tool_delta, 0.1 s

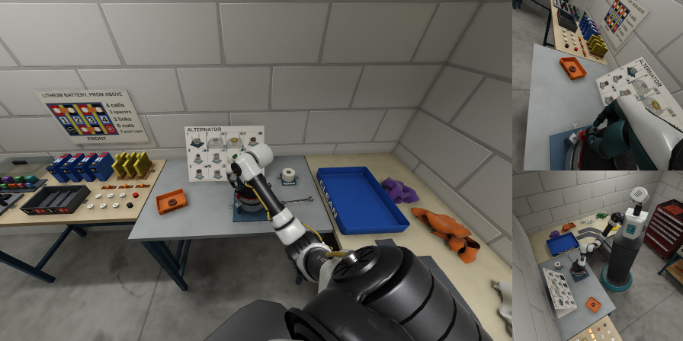R -79 549 519, 1 100 0, -78 1 63, 8, tips 15 31 124, 16 63 126, 7 44 66, -10 41 57, -22 42 52. Base. Head -37 41. Camera 733, 0 66 75, 100 0 0

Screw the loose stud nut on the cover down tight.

R501501498499500441498t500500500i499500500m500498504r500500504l501498504 B500500500
